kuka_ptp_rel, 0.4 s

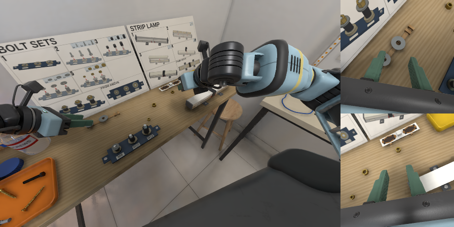R joints 118 54 -72 128 -128 84 67, 566 -213 917, 71 6 -70, 8 -100 -1, 33. L joints 118 59 -82 116 -99 52 12, 570 177 861, 45 -50 -74, -73 -68 1, 44. Torso joints 280. Base. Head -20 48. Camera 226 -27 1179, 63 -23 -74, -34 -94 0

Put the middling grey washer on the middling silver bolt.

R: PTP_REL {A1 -0.18, A2 0.02, A3 -0.12, A4 -0.01, A5 -0.18, A6 -0.13, A7 0.05}
L: PTP_REL {A1 -0.26, A2 -0.22, A3 -1.98, A4 -2.80, A5 -1.01, A6 -2.02, A7 0.36}
SET_torso({t1 1.3})
